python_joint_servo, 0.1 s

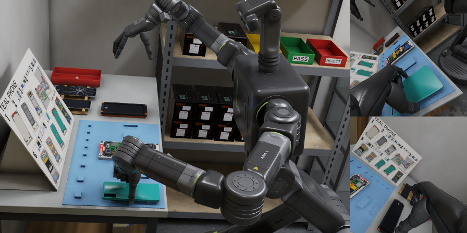R joints 120 57 -73 118 -96 97 -120, 451 -224 253, 0 0 -100, 100 0 0, 96, tips 15 -12 123, 21 106 124, 4 106 125, -13 107 122, -28 104 102. L joints 90 61 -84 99 117 -69 -60, 460 224 21, 0 0 -100, 4 100 0, 48, tips 15 -3 125, 15 -88 126, 6 -43 72, -10 -40 63, -21 -39 57. Torso joints 194. Base. Camera 548 1324 886, -15 -86 -48, -99 11 11
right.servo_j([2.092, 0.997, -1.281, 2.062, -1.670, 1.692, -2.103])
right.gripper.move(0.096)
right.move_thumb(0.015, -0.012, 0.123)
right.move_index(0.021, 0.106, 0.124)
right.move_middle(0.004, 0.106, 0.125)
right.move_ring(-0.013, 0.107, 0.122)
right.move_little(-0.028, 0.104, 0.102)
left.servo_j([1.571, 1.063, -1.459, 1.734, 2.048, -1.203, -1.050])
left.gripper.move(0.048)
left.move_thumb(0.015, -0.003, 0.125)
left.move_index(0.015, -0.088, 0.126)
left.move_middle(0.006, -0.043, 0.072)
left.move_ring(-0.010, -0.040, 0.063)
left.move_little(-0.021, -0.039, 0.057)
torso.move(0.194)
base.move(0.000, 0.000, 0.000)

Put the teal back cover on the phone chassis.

left.servo_j([1.593, 1.056, -1.445, 1.742, 2.053, -1.223, -1.019])
left.gripper.move(0.033)
left.move_thumb(0.016, -0.017, 0.125)
left.move_index(0.016, -0.074, 0.125)
left.move_middle(0.006, -0.043, 0.069)
left.move_ring(-0.010, -0.040, 0.061)
left.move_little(-0.020, -0.040, 0.055)
